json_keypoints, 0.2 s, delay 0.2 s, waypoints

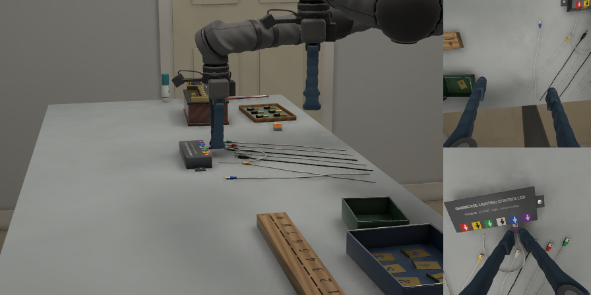R 678 -60 832, 0 0 -100, 27 -96 0, 11. L 451 196 995, 0 0 -100, 0 -100 0, 124. Camera 464 1691 1284, 11 -96 -26, -99 -11 -1
{"right": {"points": [678.3, -60.1, 952.1, 673.8, -45.3, 832.1, 682.2, -75.1, 832.1]}, "left": {"points": [450.9, 195.8, 1114.7, 451.1, 123.7, 994.8, 451.0, 267.7, 994.7]}}

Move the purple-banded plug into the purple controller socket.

{"right": {"points": [678.2, -60.1, 942.1, 673.8, -45.3, 822.1, 682.1, -75.1, 822.1]}, "left": {"points": [450.9, 195.8, 1114.8, 451.0, 123.7, 994.8, 450.9, 267.7, 994.7]}}
